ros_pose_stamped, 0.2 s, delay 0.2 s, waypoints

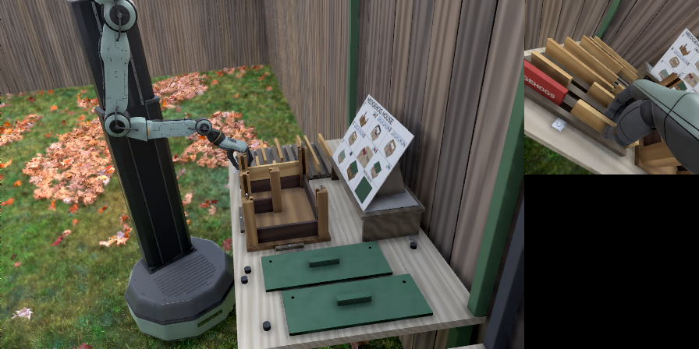R 212 334 49, 4 6 -100, 51 86 7, 14, tips 19 40 149, 30 73 150, 8 73 150, -13 49 80. Base. Camera 1602 -486 897, -72 48 -49, 60 80 -9
pose: {position: {x: 0.2117, y: 0.3343, z: 0.0490}, orientation: {x: 0.266, y: 0.963, z: 0.034, w: 0.013}}
gripper: {position: 0.0143}
thumb: {thumb_x: 0.0191, thumb_y: 0.0396, thumb_z: 0.1486}
index: {index_x: 0.0303, index_y: 0.0732, index_z: 0.1499}
middle: {middle_x: 0.0081, middle_y: 0.0729, middle_z: 0.1500}
ring: {ring_x: -0.0134, ring_y: 0.0487, ring_z: 0.0798}
base: {forward: 0.0000, left: 0.0000, turn_left: 0.000}

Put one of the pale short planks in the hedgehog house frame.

pose: {position: {x: 0.2116, y: 0.3340, z: 0.0472}, orientation: {x: 0.267, y: 0.963, z: 0.035, w: 0.012}}
gripper: {position: 0.0071}
thumb: {thumb_x: 0.0191, thumb_y: 0.0446, thumb_z: 0.1486}
index: {index_x: 0.0303, index_y: 0.0682, index_z: 0.1499}
middle: {middle_x: 0.0081, middle_y: 0.0679, middle_z: 0.1500}
ring: {ring_x: -0.0133, ring_y: 0.0489, ring_z: 0.0790}
base: {forward: -0.0004, left: 0.0000, turn_left: 0.000}
